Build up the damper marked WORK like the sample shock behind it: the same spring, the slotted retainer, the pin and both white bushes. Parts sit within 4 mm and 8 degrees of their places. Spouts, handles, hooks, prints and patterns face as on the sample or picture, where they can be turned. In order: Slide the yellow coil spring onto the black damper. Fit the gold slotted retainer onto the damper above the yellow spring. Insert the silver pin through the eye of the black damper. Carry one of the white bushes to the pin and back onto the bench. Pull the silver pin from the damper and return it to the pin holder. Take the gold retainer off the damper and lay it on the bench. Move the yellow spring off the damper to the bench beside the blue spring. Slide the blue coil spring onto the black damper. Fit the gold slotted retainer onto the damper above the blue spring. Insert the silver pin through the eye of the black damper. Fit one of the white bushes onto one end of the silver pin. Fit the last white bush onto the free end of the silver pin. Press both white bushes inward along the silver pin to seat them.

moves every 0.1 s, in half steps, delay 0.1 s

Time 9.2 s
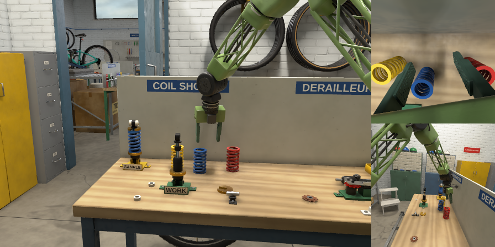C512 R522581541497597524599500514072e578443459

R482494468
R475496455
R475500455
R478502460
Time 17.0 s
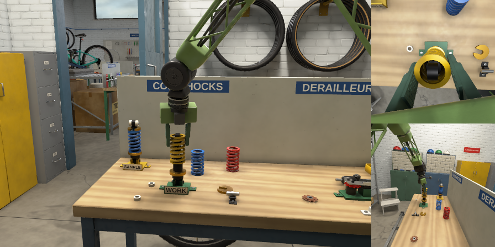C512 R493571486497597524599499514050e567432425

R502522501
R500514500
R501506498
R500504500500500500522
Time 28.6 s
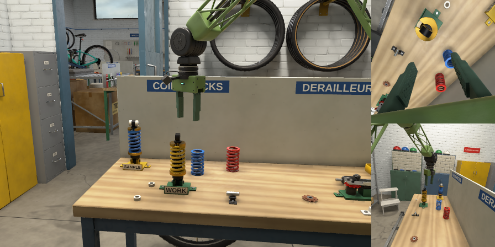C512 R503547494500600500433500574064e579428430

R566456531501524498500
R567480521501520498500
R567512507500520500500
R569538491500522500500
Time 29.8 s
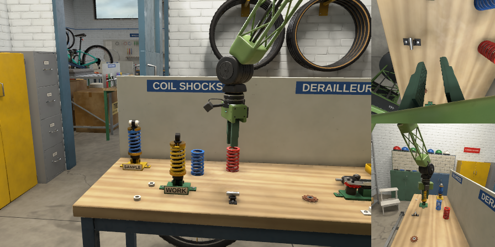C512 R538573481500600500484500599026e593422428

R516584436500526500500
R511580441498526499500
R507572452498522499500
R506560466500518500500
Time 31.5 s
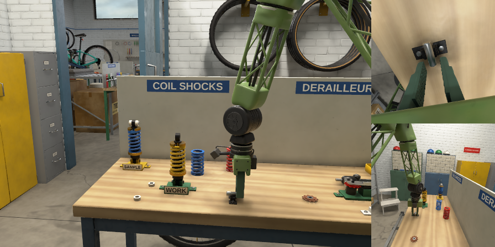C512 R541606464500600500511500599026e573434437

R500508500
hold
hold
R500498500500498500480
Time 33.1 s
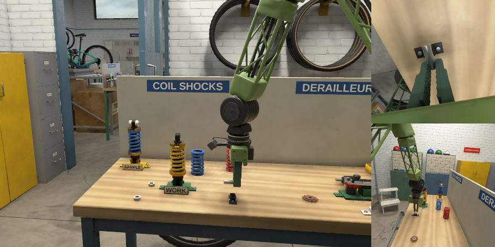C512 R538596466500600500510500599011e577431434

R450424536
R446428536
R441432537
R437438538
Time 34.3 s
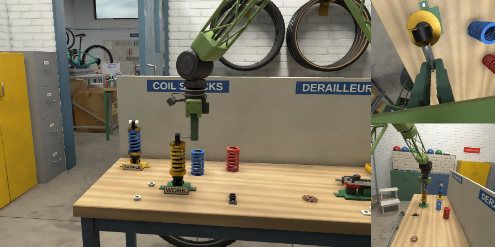C512 R506567483500600500511500599011e577429429

hold
hold
R496500499
R492502500
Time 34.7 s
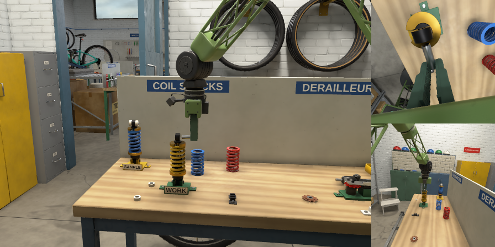C512 R506567483500600500511500599011e576429429

R489502501
R491500502
R491498502
R491500502
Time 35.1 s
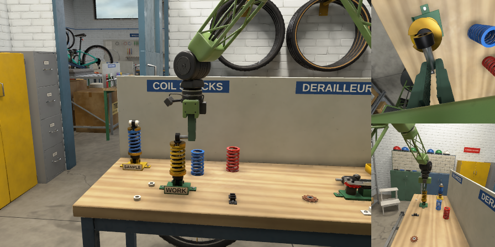C512 R504567483500600500511500599011e575430429

hold
hold
hold
R492500500
R483500501
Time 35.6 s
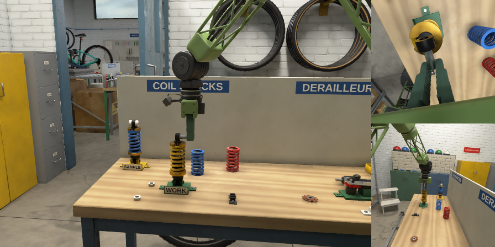C512 R503567483500600500511500599011e575430430

R480500503
R483500501
R489500501
R496500501499500502515
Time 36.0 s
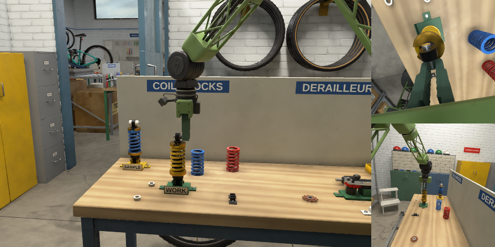C512 R499567483500600500511500599011e572431430

hold
hold
hold
hold
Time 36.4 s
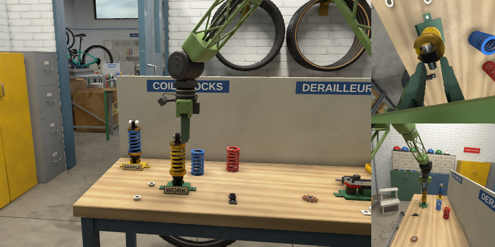C512 R499567484499600500511500599026e572432430

R509492498
R520482495501500498500
R531470486500502494500
R531468473496504491500
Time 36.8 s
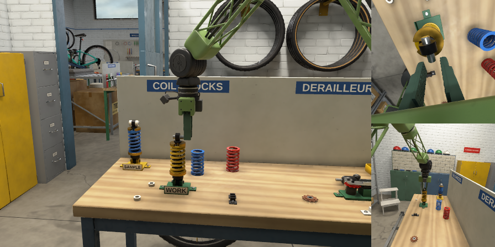C512 R502564483501600500511500599026e574430429

R517478457496506486500
R494492442495506482504
R465514434495506476500
R445534436494508471500
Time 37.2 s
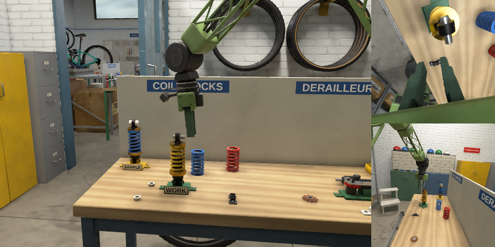C512 R504561472512599497516502599029e575428424

R430552455492510471500
R426560477492510471500
R432566505492510471500
R439566524491510473500
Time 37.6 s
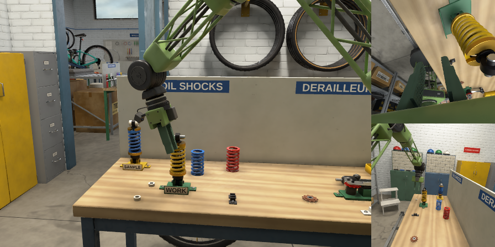C512 R489572464533594490523502597030e553441426

R448562543493510473500
R457558554493508473500
R465558563493508473500
R474556569493508473500
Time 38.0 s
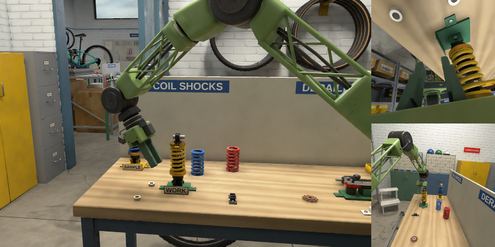C512 R478585474551584482530502595030e532465437

R481554565495508476500
R488548557495508480500
R495538538496506484500
R498528520497502489500
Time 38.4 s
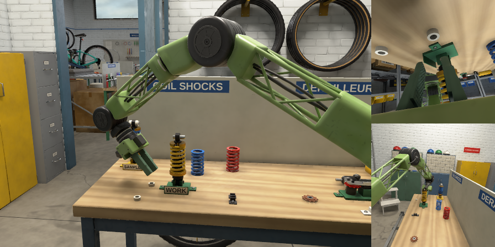C512 R474596487563574475536501593030e520489451

R502516509
R501506502501500498500
hold
hold
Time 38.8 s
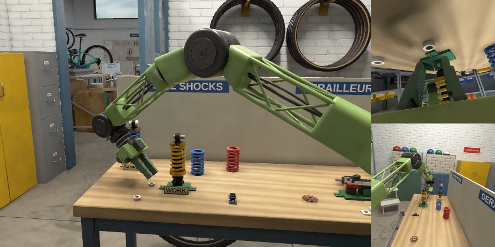C512 R474599489566571474537500593030e518496454

hold
R500510500
R500520500
R500528500
R500528500
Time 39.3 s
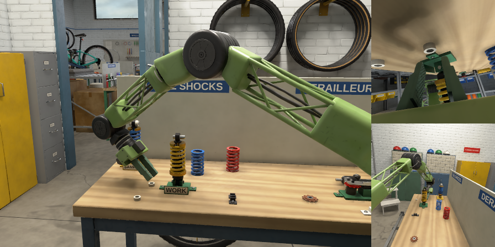C512 R474601489566571474537500593030e517497454

R500524500
R500516500
R500508500
hold
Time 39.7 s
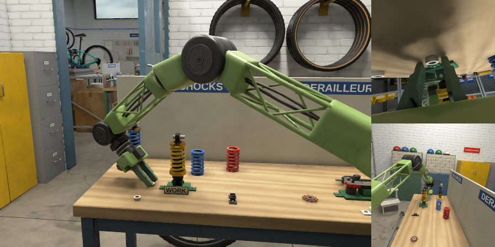C512 R474606489566571474537500593030e516500455

R500500500500500500483
hold
hold
hold
hold
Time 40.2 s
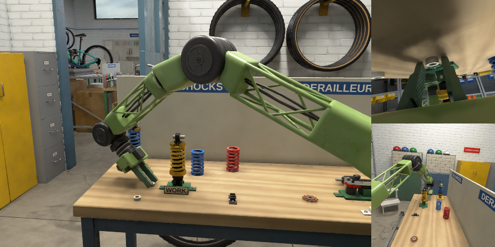C512 R474606489566571474537500593030e516500455

hold
hold
hold
R500498500500500500490
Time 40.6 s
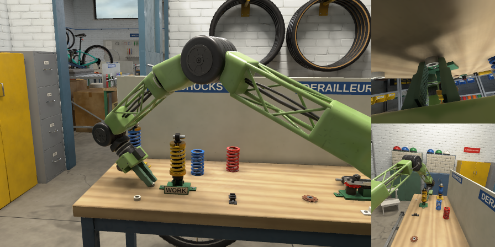C512 R474606489566571474537500593020e516500455

R501490502499500502500
R503480505500500506500
R512468518504498516500
R520458533508494523500
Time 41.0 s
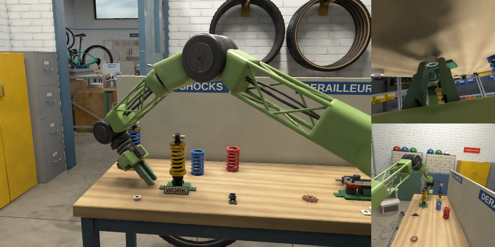C512 R474604489564572474537501593020e517497455

R533454545508492529500
R540458549507492533500
R548458551508494536500
R551458546509494534500
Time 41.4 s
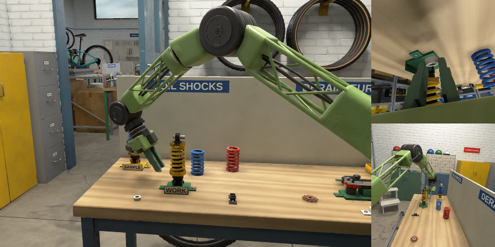C512 R481595498549585481532503595020e530480455

R555456539509492534500
R556454531509492534500
R558450515509494534500
R558450500509494534500
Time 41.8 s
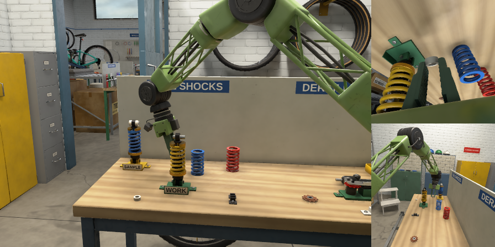C512 R493586507527596489526504597020e549459454

R552450484509492534500
R547450468509492534500
R537452450509492534500
R526454439507492533500
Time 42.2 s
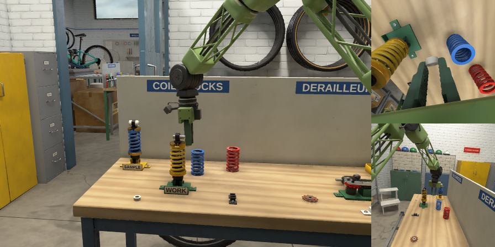C512 R504575504501600496519503598020e570440445

R511460432507494533500
R499468431506494531500
R487474442505494526500
R477482456505496520500
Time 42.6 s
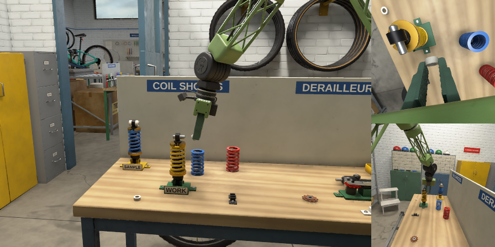C512 R507567490477597502514501599020e585426432

R476490474502496513500
R481496488500498506500
hold
hold
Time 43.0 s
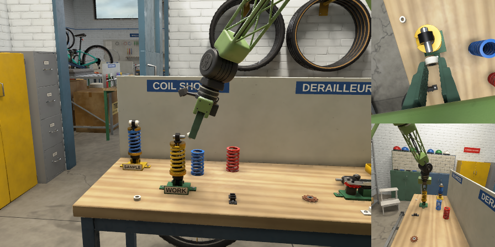C512 R503564483467594503511500599020e587424427

R500500500
hold
hold
hold
R496500501
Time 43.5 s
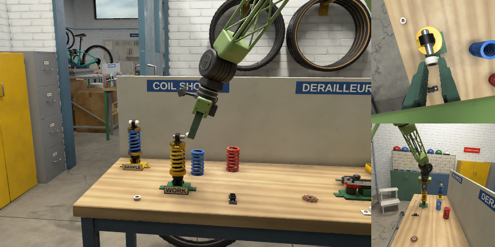C512 R503564483467594503511500599020e587424427

R491500502
R489500503502500501500
R491502502
R494504500501500502500
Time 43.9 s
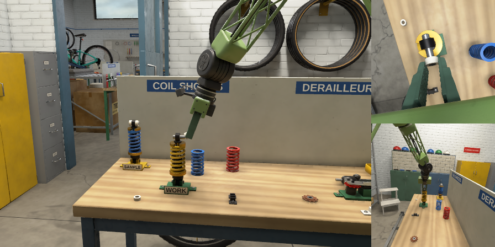C512 R501564484466594504511500599020e586424427

R496508501500500506500
R498506499501498513500
R498504499501500517500
R498504499501500517500
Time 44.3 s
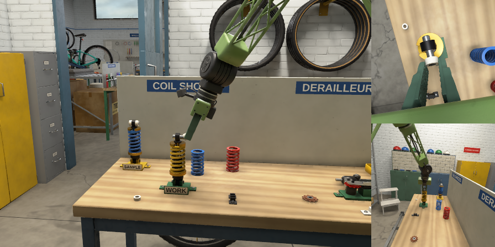C512 R500565484460591505511500599020e586424428

R498504499501500517500
R496504499501500517500
R498504499501500517500
R498504499501498517500
